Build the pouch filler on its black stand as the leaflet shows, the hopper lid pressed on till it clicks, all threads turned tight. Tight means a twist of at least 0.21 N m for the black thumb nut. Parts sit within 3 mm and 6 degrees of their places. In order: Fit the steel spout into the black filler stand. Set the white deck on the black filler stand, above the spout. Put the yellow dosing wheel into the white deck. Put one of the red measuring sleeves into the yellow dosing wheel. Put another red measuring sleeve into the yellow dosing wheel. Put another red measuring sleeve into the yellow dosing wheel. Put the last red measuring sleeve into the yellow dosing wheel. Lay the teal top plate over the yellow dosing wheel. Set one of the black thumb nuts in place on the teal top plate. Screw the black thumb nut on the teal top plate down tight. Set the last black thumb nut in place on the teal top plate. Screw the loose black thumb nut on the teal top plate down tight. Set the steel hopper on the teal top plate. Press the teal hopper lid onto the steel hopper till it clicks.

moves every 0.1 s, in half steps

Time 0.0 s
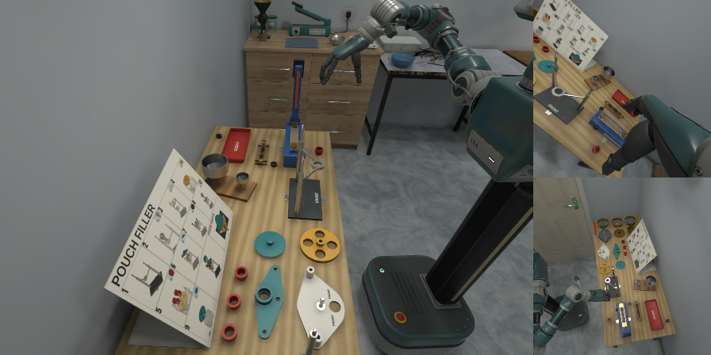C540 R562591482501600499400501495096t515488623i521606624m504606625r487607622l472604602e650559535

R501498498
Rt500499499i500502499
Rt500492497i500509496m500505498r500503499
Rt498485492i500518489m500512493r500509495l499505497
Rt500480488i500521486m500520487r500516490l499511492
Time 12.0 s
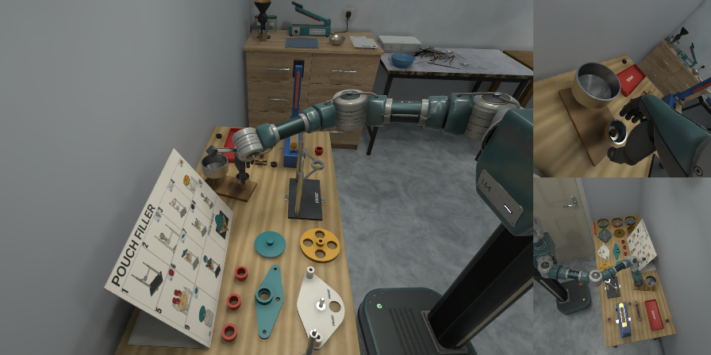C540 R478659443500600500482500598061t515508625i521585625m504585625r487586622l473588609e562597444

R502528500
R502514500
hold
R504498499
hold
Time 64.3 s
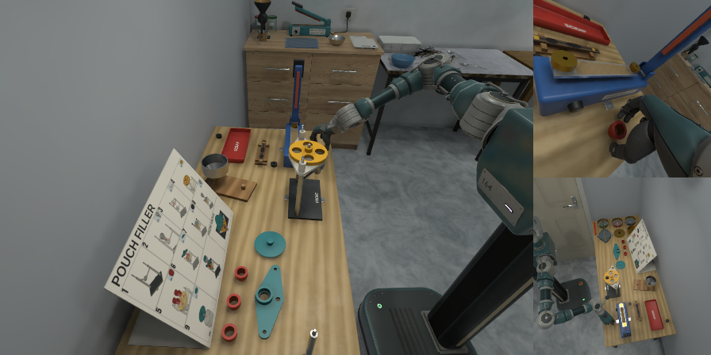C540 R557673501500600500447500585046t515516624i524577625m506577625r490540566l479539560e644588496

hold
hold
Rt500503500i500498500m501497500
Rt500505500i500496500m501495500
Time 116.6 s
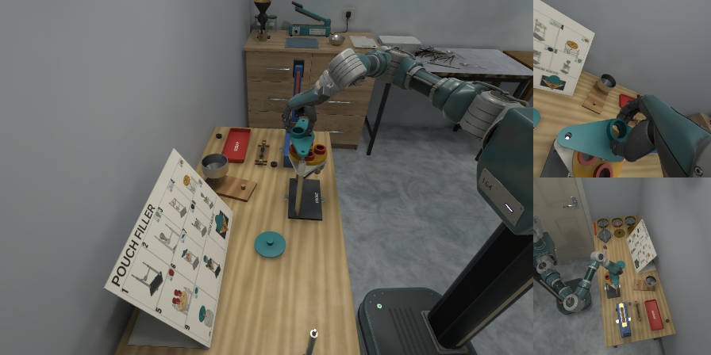C540 R524610435500600500411500546036t515521624i524573626m507572625r489542556l478542551e599579485

R501510498500498500500
R501510496
R501508498
R501508498
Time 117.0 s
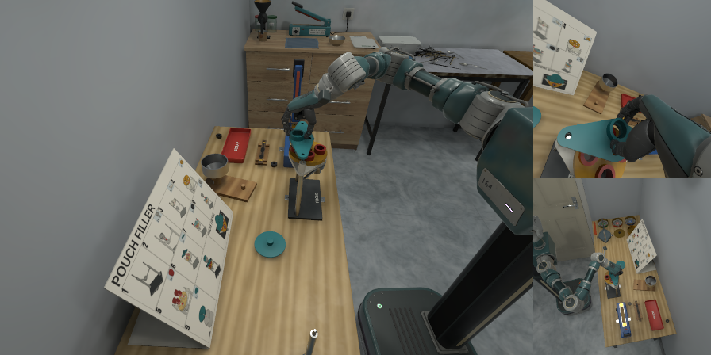C540 R524612434500600500411500545036t515521624i524573626m507572625r489542556l478542551e599580486

R502510500
R502514500
R502498500
hold
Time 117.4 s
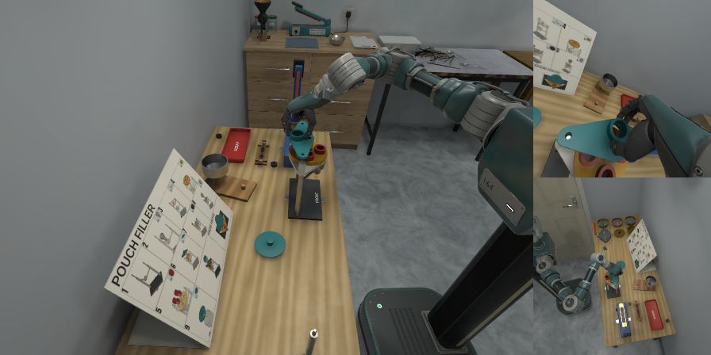C540 R524612434500600499411500545036t515521624i524573626m507572625r489542556l478542551e599580486

hold
hold
hold
hold
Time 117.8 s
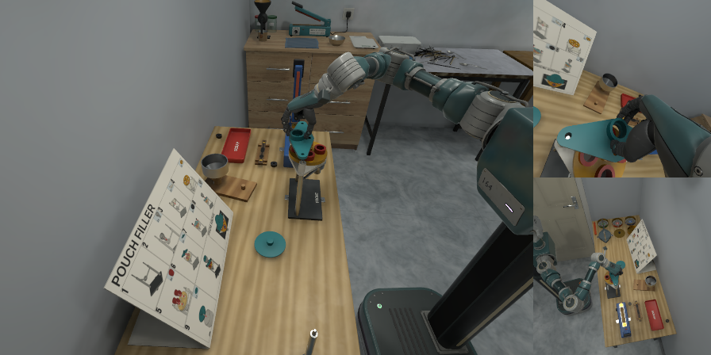C540 R524612435500600500411500545036t515521624i524573626m507572625r489542556l478542551e599580486

R503498497500500502500
R505494497
R503492497500500502500
R503498497
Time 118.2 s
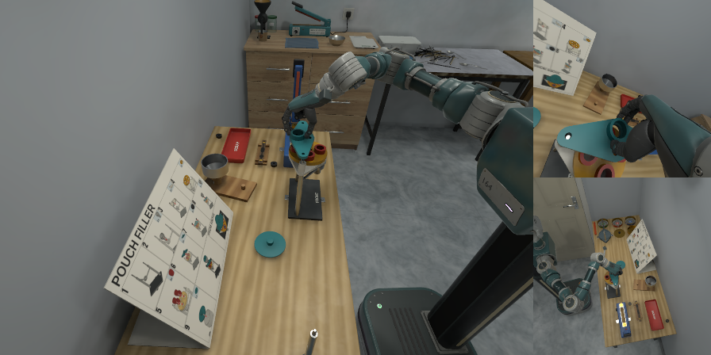C540 R524611435499600500411499545036t515521624i524573626m507572625r489542556l478542551e600580486

R501506498
R501508498
R501508498
R503510497
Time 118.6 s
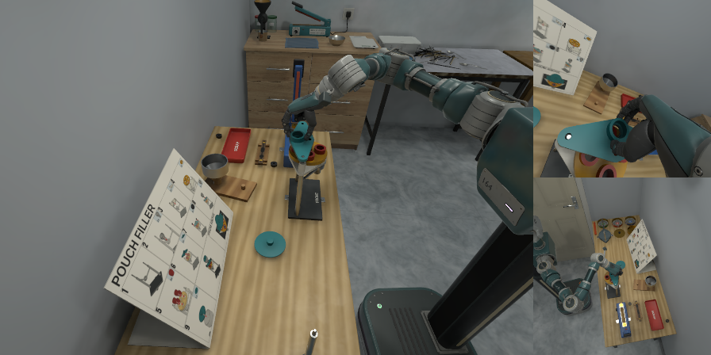C540 R524613434499600500411499545036t515521624i524573626m507572625r489542556l478542551e600580486

R503508497
R501508498
R501508498
R503508497
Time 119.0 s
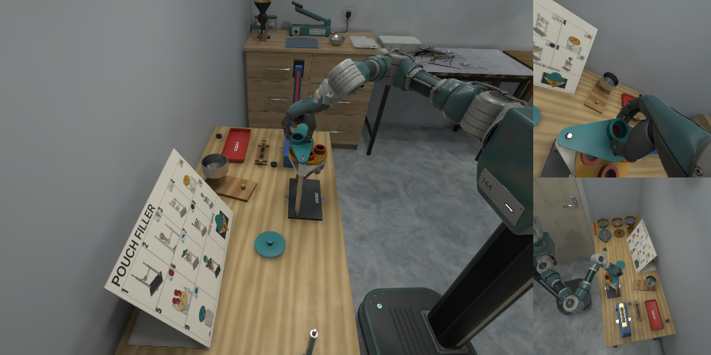C540 R524616434499600500411499545036t515521624i524573626m507572625r489542556l478542551e600581486

R503508497
R503508497
R501506498
R501502498
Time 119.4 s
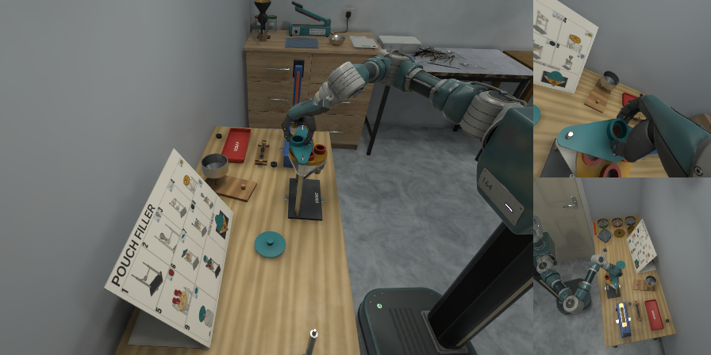C540 R524617435499600500411499545036t515521624i524573626m507572625r489542556l478542551e600581486

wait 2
Rt501512498i499493499m500494499
Rt501500500i500499500m500499500
Rt500499500i500501500m500501500
Rt500499500i500502500m500502500
Rt500499500i500502500m500502500
R503500497t500498500i500503500m500503500
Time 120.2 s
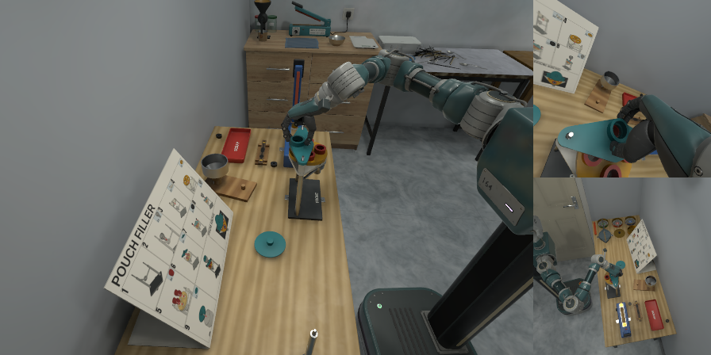C540 R524617434499600500411499545042t515518624i524576626m507575626r489542556l478542551e600581486

Rt500493500i500506500m500507500r500500503l500499503
Rt500494500r500499504
Rr501497504l501498506
Rr500499505l501499503
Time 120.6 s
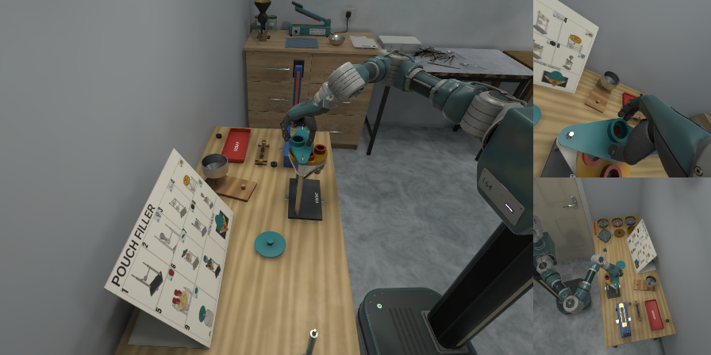C540 R524617434499600500411499545054t515512624i524581626m507582626r490540560l478540556e600582486

Rr500500504l500500503
R501498498r500500504l500500502
Rr500500502
Rr500500502l501500501
R501490498l501500501
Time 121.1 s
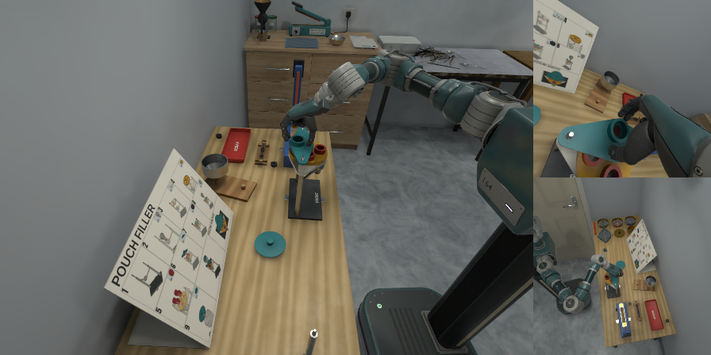C540 R524617434499600500411499545054t515512624i524581626m507582626r490540565l478540558e600582486

R501476498
R491466513500504502500
R473464540502512501500l500499501
R451470570502520501500
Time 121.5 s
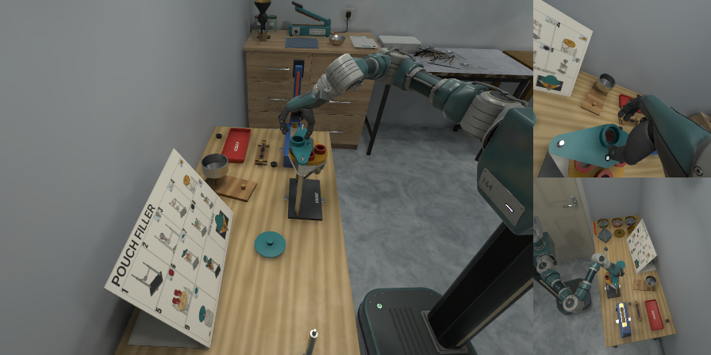C540 R522612438498600500413498549054t515512624i524581626m507582626r490540566l479539559e600580486

R436484590502524501500
R430508598503524503500
R431532596503524503500
R447558575503520503500
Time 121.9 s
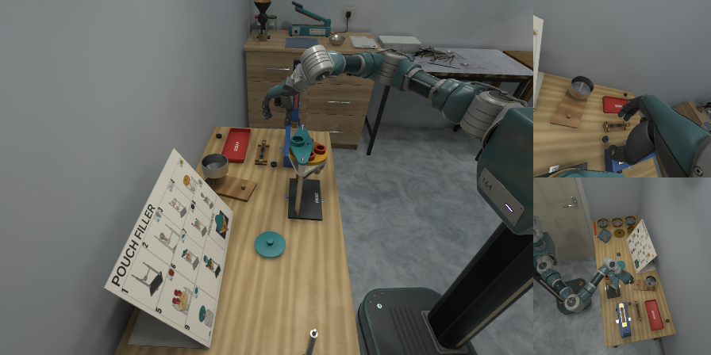C540 R507612458497600502422497563054t515512624i524581626m507582626r490540566l478539560e597581484

R468584545502514501500
R486584520
R495562505
R502534500
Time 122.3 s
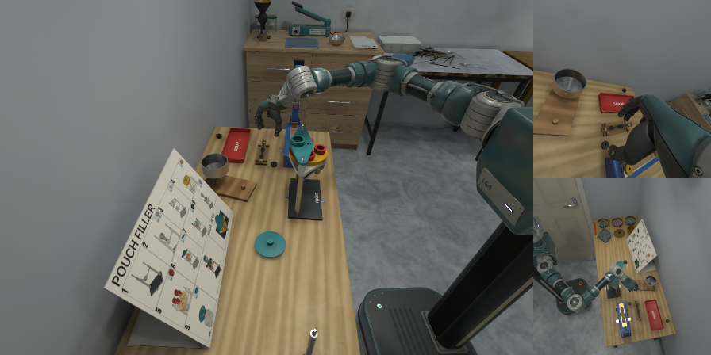C540 R502628464497600503426496568054t515512624i524581626m507582626r490540566l478539560e596586484

R503512497500500502500
hold
R501498498
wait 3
R503498495
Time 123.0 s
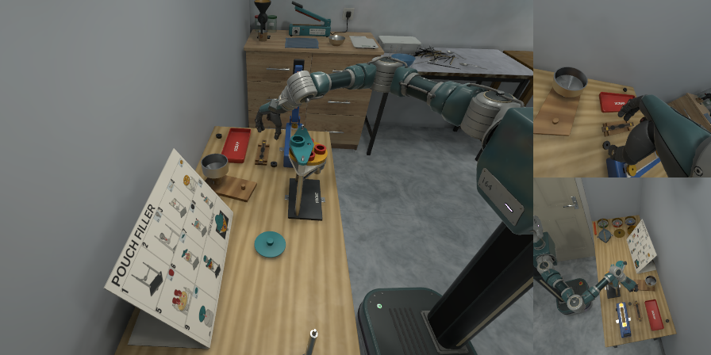C540 R502630464497600503426496568054t515512624i524581626m507582626r490540566l478539560e597586484

hold
hold
hold
B502498500
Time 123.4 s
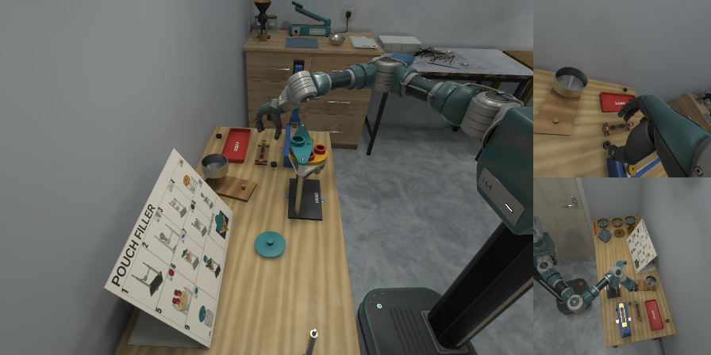C540 R502630464497600503426496568054t515512624i524581626m507582626r490540566l478539560e597586484

B507491500
B516481500
B524470501
B531462501
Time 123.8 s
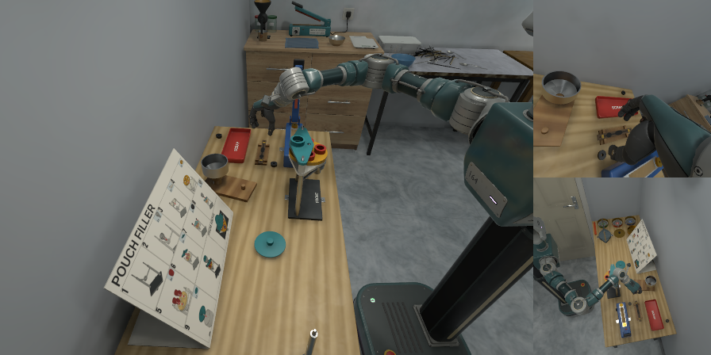C540 R495630472497600503426496567054t515512624i524581626m507582626r490540566l478539560e591586491

B535457501
B537454500
B536454500
B534457501
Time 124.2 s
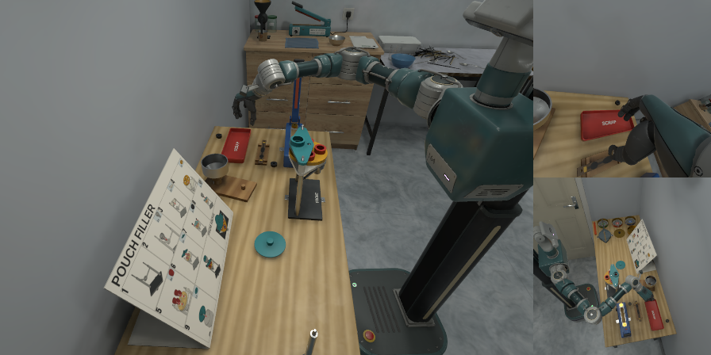C540 R478630491497600503426496567054t515512624i524581626m507582626r490540566l478539560e575586509

B531463501
R503496495 B525470500
B518478500
B509488500
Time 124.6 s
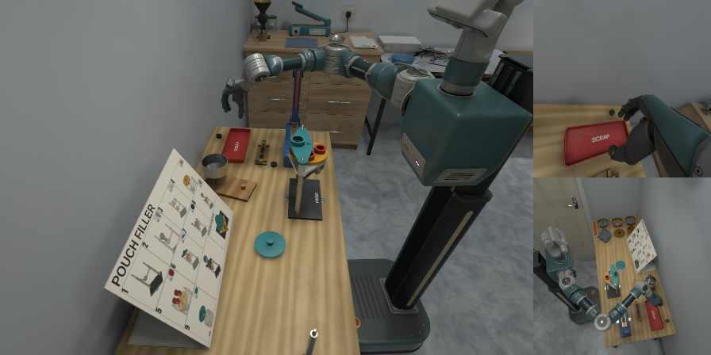C540 R469630502497600503426496567054t515512624i524581626m507582626r490540566l478539560e563586522

hold
hold
hold
hold
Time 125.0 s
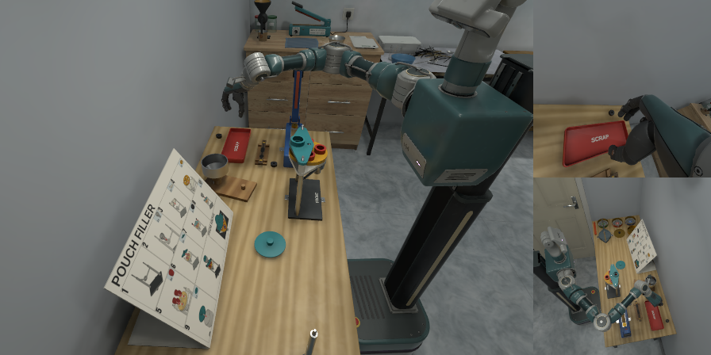C540 R469629502496600503426495567054t515512624i524581626m507582626r490540566l478539560e563586523

hold
hold
hold
hold
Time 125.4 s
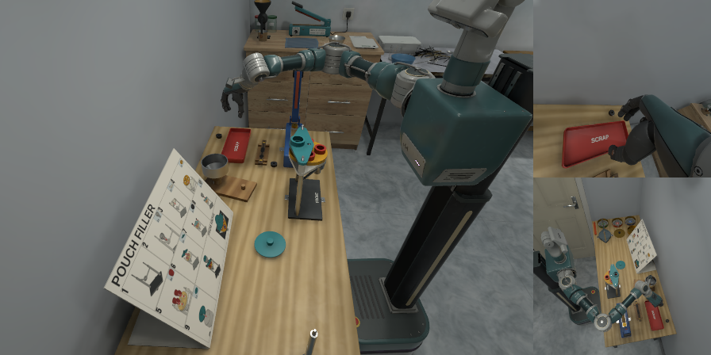C540 R468630502497600503426496567054t515512624i524581626m507582626r490540566l478539560e563586523

R497506505500502500500
R490520517500504500500
R479540532502508500500
R468554545502512501500
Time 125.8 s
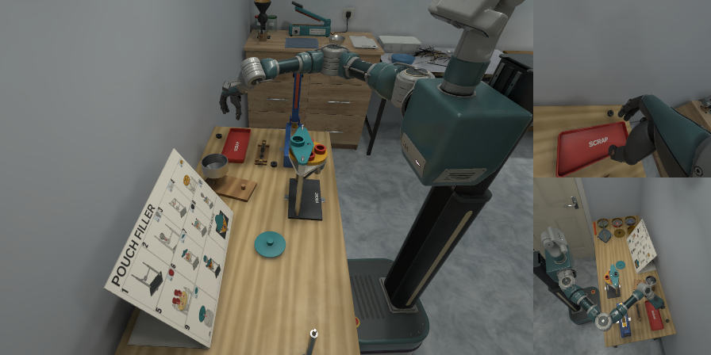C540 R466634506497600503428496569054t515512624i524581626m507582626r490540566l478539560e562587522

R459570558502516501500
R454580565502518501500
R453584569502518501500
R455584569503518503500
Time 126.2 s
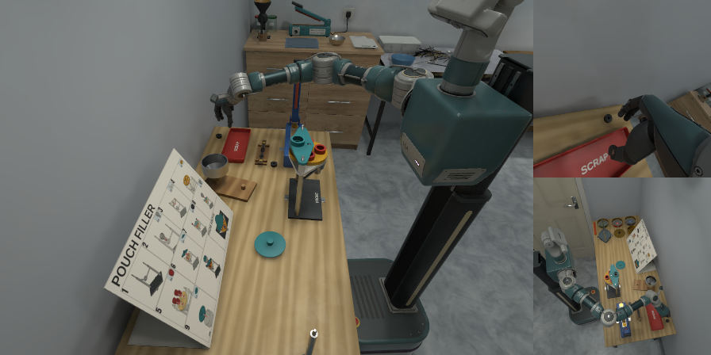C540 R455652521497600504438495579054t515512624i524581626m507582626r490540566l478539560e554593517

R460576564503516503500
R464564554503514503500
R474544537500510502500
R485528522500508502500
